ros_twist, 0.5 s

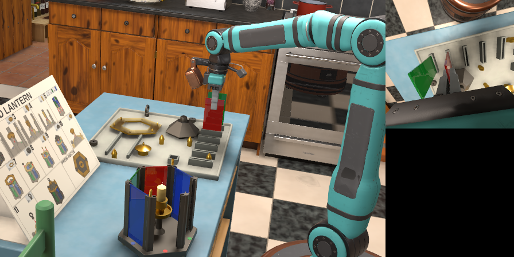R 354 -459 122, 0 0 -100, 36 93 0, 4. Camera 789 1118 731, -21 -89 -39, -98 19 8

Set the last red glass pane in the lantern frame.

twist: {linear: {x: 0.000, y: 0.003, z: 0.091}, angular: {x: 0.00, y: 0.00, z: 0.00}}
gripper: {position: 0.000}
